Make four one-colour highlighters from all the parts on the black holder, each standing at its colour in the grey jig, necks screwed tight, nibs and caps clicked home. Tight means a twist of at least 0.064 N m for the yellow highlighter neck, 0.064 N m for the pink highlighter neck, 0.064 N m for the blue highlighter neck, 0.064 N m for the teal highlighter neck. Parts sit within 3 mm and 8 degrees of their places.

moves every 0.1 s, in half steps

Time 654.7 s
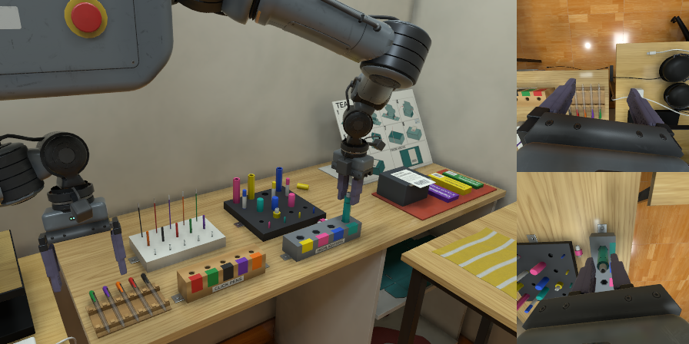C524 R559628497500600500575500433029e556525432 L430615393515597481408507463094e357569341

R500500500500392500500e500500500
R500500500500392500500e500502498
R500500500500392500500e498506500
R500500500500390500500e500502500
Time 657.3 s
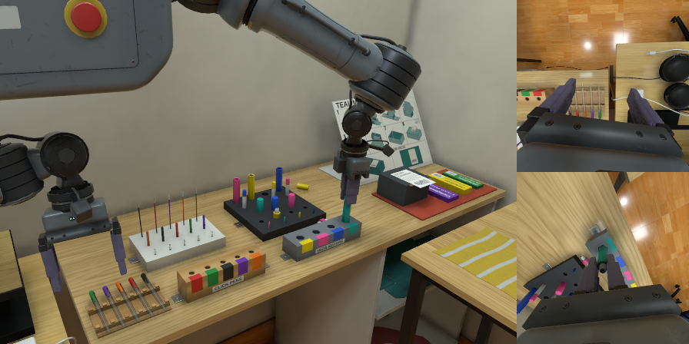C524 R559628497500600500515500401019e552534429 L430615393515597481408507463094e357569341

R500500500500608500500e500502498
R500500500500610500500e502496500
R500500500500610500500e498502499
R500500500500610500500e498502499
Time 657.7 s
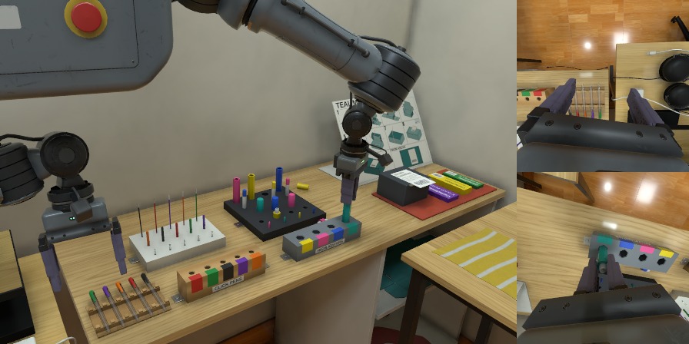C524 R559629497500600500437500422019e552534429 L430615393515597481408507463094e357569341

R500500500500608500500e502498500
R500500500500608500500e500502498
R500500500500610500500e500502498
R500500500500610500500e502496500
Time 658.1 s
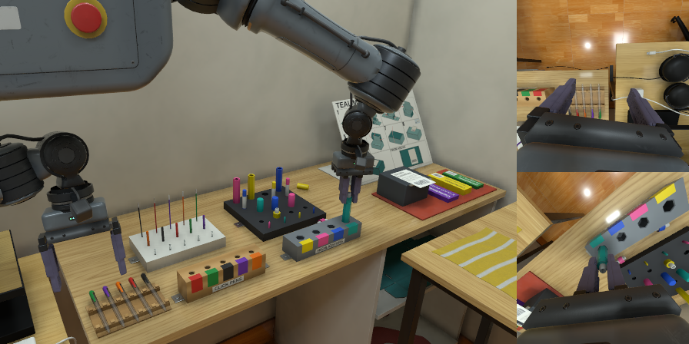C524 R559629497500600500400500495019e552534429 L430615393515597481408507463094e357569341

R500500500500608500500e500498500
R500500500500608500500e500500500
R500500500500610500500e500500500
R500500500500602500510e498504500
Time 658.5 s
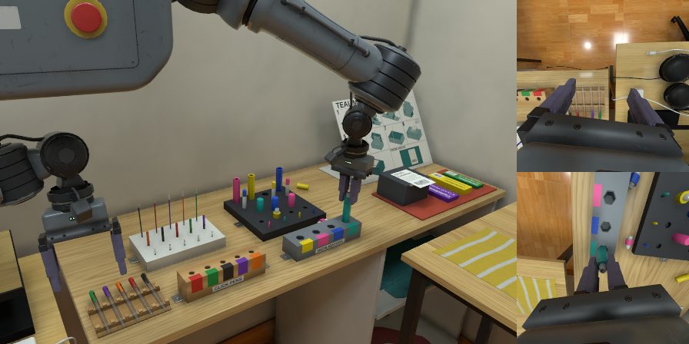C524 R559629497500600500422500562019e552534429 L430615393515597481408507463094e357569341

R500500500500562500500
R500500500500522500500
hold
hold
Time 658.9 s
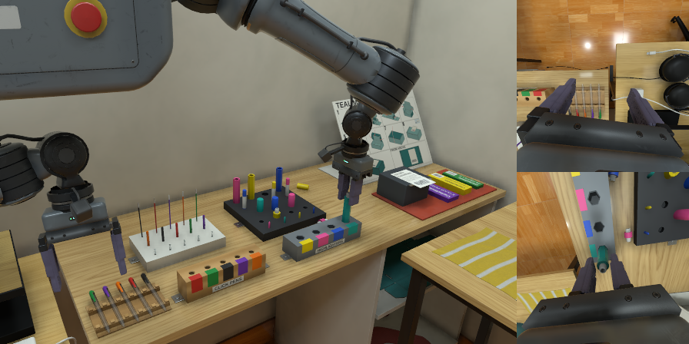C524 R559629497500600500442500582029e551535429 L430615393515597481408507463094e357569341

hold
R500500500500492500500
R500500500500454500500
R500500500500412500500
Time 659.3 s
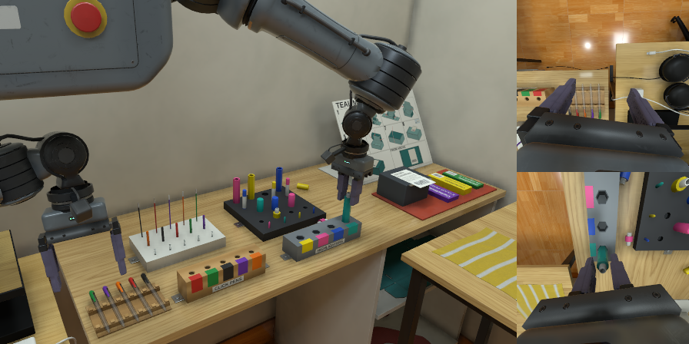C524 R559629497500600500424500565029e552534429 L430615393515597481408507463094e357569341

R500500500500394500500
R500500500500392500500
R500500500500390500500e513468513
R500500500500390500500e507482504
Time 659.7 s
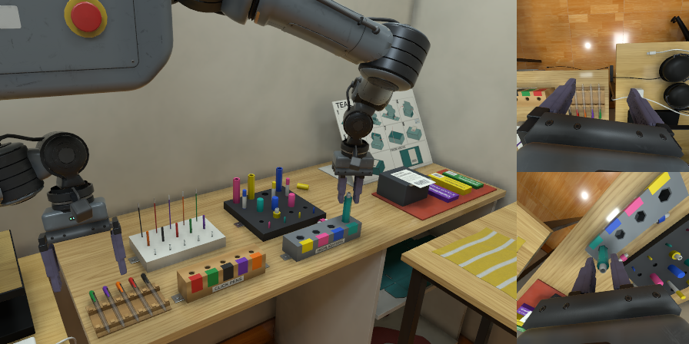C524 R559629497500600500401500488029e556526432 L430615393515597481408507463094e357569341

R500500500500392500500e502494501
R500500500500392500500e500500500
R500500500500390500500e502494500
R500500500500390500500e502496500
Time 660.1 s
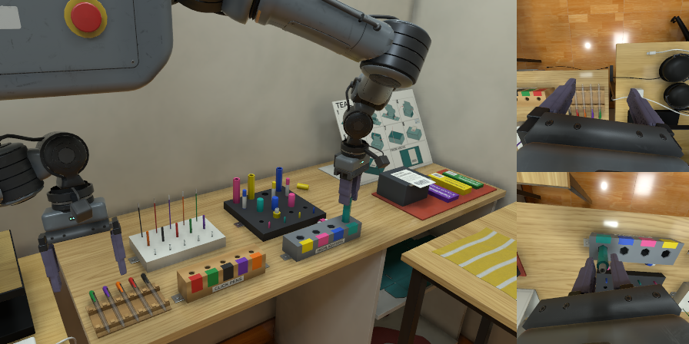C524 R559629497500600500442500418029e556525433 L430615393515597481408507463094e357569341

R500500500500392500500e500502498
R500500500500392500500e497506497
R500500500500390500500e500500498
R500500500500392500500e500498500
